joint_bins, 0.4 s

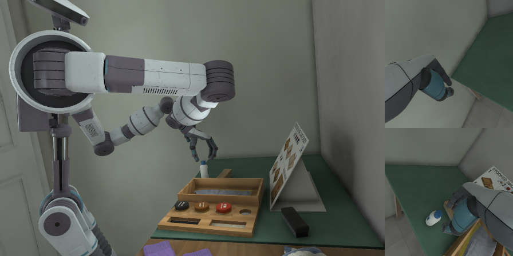R joints 90 13 -109 107 40 -86 113, 574 135 125, 0 -1 -100, 99 -15 0, 50, tips 21 23 153, 30 93 155, 6 93 155. L joints 20 43 -7 118 24 -88 39, 610 393 182, 0 0 -100, -95 -31 0, 0, tips 22 -44 153, 25 -72 155, 8 -54 93. Torso joints 560. Base. Camera 72 -1059 475, 36 92 -15, 92 -38 -13

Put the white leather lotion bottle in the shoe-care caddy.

125 120 126 117 125 138 118 106 128 128 128 128 128 128 128 128 128 128 128 128 128 128 128 128 0 128 128 128 128 128 128 128 128 128 128 128 128 128
